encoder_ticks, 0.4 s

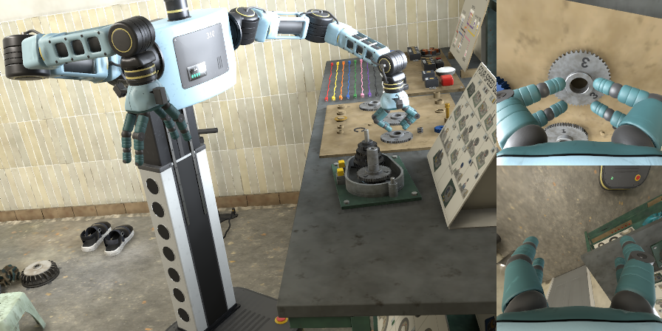R joints 7 108 2 106 -70 94 106, 388 -438 315, 0 0 -100, 0 100 0, 112, tips 19 -66 131, 19 66 131, -19 66 131, -19 -66 131. L joints 63 69 -83 82 -97 70 -129, 467 437 32, 0 0 -100, -80 -60 0, 32, tips 19 24 109, 19 -24 109, -19 -24 109, -19 24 109. Torso joints 778. Base. Camera 1253 -1115 677, -63 68 -37, 77 62 -16
2129,3281,2071,3255,1254,3113,3253,112,19,-66,131,19,66,131,-19,66,131,-19,-66,131,2759,2829,1099,2985,939,2841,583,32,19,24,109,19,-24,109,-19,-24,109,-19,24,109,778,0,0,2048

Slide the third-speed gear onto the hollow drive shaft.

2128,3281,2072,3255,1254,3113,3253,112,19,-66,131,19,66,131,-19,66,131,-19,-66,131,2761,2826,1099,2983,938,2842,585,32,19,24,109,19,-24,109,-19,-24,109,-19,24,109,778,0,0,2048
